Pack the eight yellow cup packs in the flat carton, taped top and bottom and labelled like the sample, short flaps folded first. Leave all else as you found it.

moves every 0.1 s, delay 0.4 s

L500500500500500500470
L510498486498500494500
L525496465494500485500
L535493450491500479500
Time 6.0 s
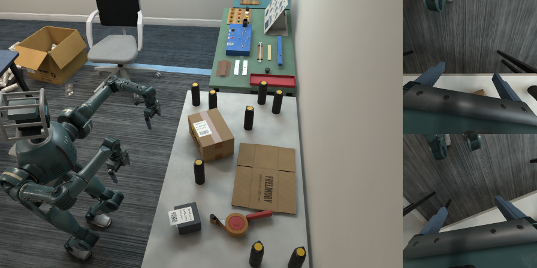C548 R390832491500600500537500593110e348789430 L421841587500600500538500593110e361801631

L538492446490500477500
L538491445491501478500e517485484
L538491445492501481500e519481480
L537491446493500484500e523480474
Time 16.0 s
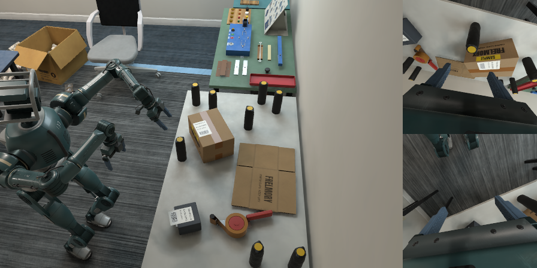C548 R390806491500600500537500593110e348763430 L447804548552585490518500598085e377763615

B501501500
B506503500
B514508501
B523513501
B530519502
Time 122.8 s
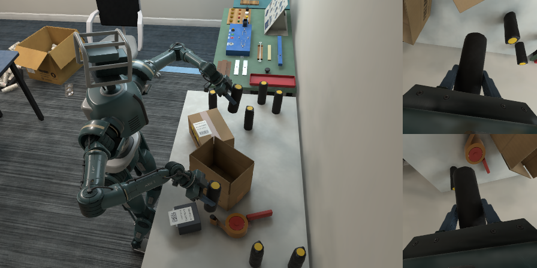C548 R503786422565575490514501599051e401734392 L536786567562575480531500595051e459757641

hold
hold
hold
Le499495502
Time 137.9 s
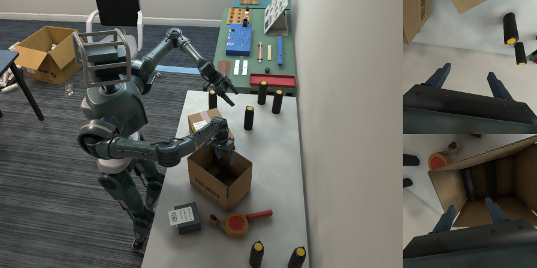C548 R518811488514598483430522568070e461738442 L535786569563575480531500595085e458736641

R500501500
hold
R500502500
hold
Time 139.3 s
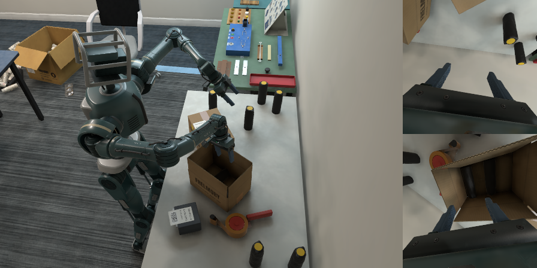C548 R518806489516598486430522568070e460737442 L535786570563575480531500595085e458736642

B499524502
B499526502
B499529502
B498531503
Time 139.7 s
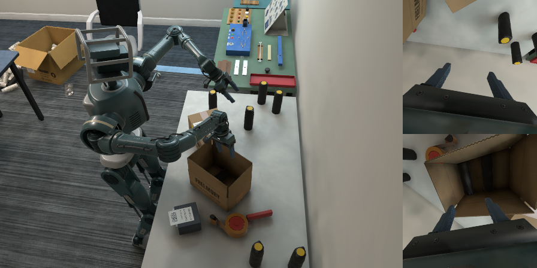C548 R520806495516598486430522568070e462737448 L536786576563575480530500595085e459736649

B498534503
B498535503
B499537502
B499538503
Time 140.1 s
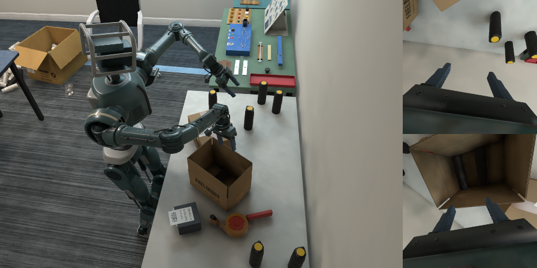C548 R522806506516598486429521568070e464737459 L538786588563575481530500595085e460736660

B499539503
B498540503
B498541503
B498542503
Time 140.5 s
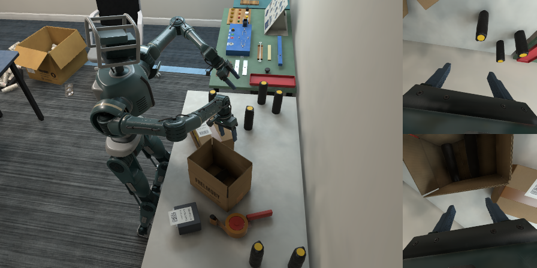C548 R525806522516598486429522567070e467737474 L539786603563575481529500596085e461736674

B498542504
B498541504
B498540503
B499540503
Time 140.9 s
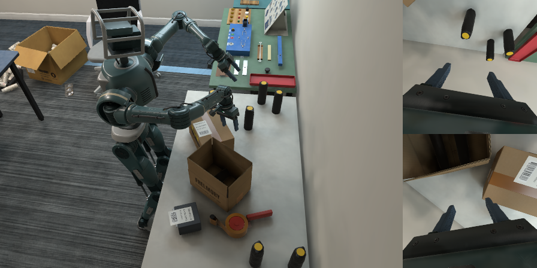C548 R527806537517598486428522566070e471737491 L542786619563575482528500596085e463736691

B499540503
B498539503
B498537503
B498535503
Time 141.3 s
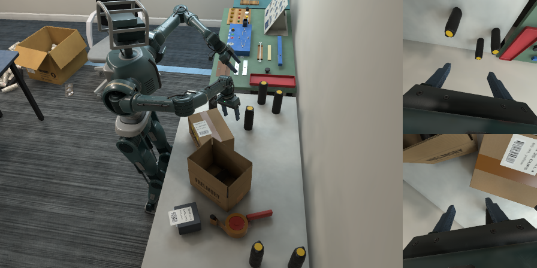C548 R531806558517598486428522566070e474737509 L544786640563575482527500596085e464736709

B499533503
B499531502
B499529502
B499527502
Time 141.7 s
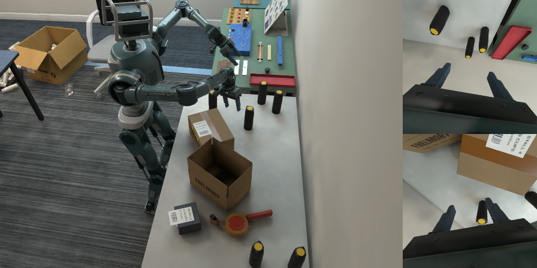C548 R533806575517598486427522565070e477737526 L546786657564575483526500596085e466736726

B499524502
B499521502
B499518501
B499516501
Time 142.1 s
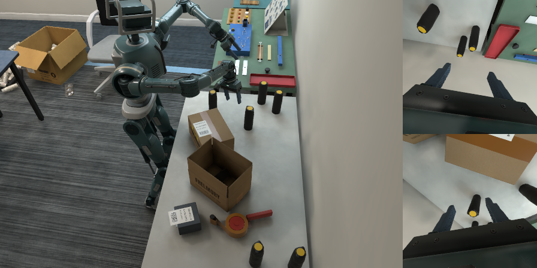C548 R536806589517598487427522564070e480737539 L547786671564575483526500597085e467736739

B500513501
B500509501
B500506501
hold
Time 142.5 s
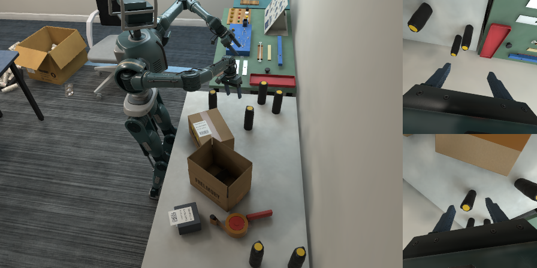C548 R537806599517598487426522564070e481737549 L548786681564575484525500597085e467736749

hold
hold
hold
hold
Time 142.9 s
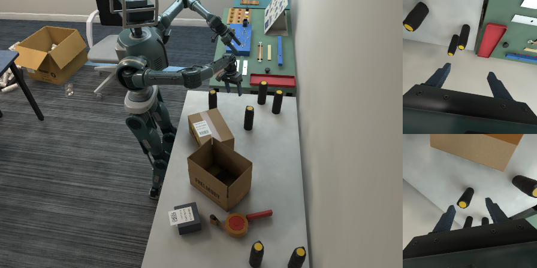C548 R537806603517598487426522564070e482737553 L549786685564575484525500597085e468736753

hold
R518508508502514494510 L513522491501502502497
R533517514505529487500 L527543481502504505500
R529525512509538483500 L534556476502505506500
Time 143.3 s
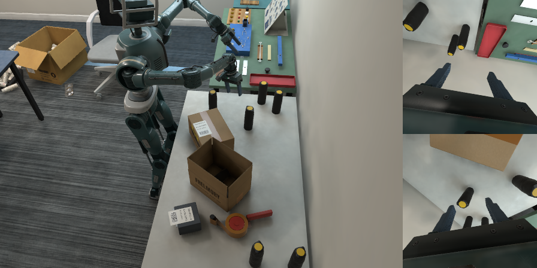C548 R537806604517598487426522564070e482737553 L549786685564575484525500597085e468736753

R514526504511541480500e502511503 L534555477502504506500
R504525500513543479500e500510497 L531553476502504505500
R502526500515542479500e500514497 L532553476502505505500
R503533500516538481500e501521498 L533555477502505505497
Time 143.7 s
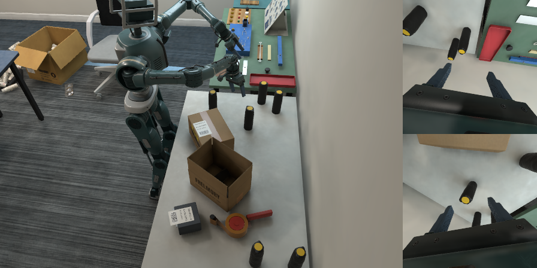C548 R546810607525596486448526581080e484739558 L556797681560578483528499596082e474736749

R503537499514531484500e500525501 L531551478501504505500e517515472
R501525500509519490500e500519502 L519532485501503503500
R500509500e500508501 L508512494
R499500501501501499500e500501499
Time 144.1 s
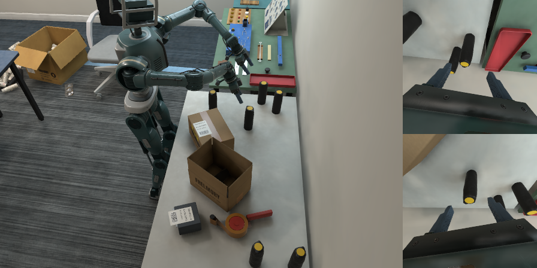C548 R548821608543588483509514599080e484745559 L569820672552583482534499594082e491742733

Re500497500
hold
hold
hold
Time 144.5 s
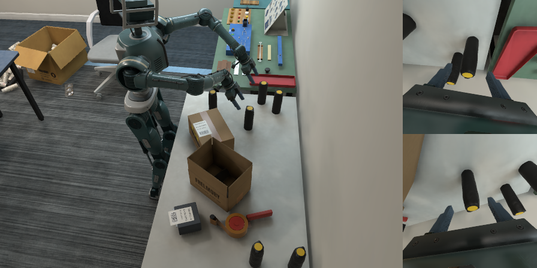C548 R549830607550585482533501594080e485752560 L576831667548586481538499593079e498749720

hold
hold
hold
hold
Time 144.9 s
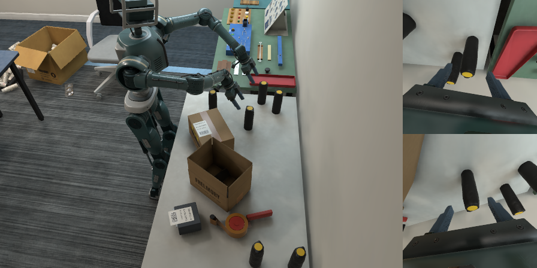C548 R548830608550585482532501595080e485752560 L576831667548585481538499593079e498749720

R501499499
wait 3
R506518498497500493497 L507518498497500493497
R512536496495500486500 L513536496494500486500
R514547495494500483497 L515547493493500484500
R516544495495500483497 L516543492493500484497
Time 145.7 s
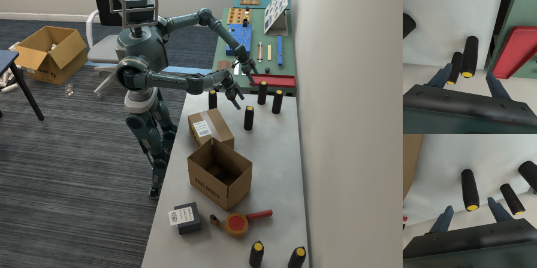C548 R549829607550585482532501595080e484751559 L576831667548585481538499593079e498749720

R516536494496500487497e496532520 L516536492495500488500
R518527494497499492497e495528516 L517529493497500492500
R520521494498499496500e493527512 L519523492498500495500
R519520493499500498500 L518520493498500497500
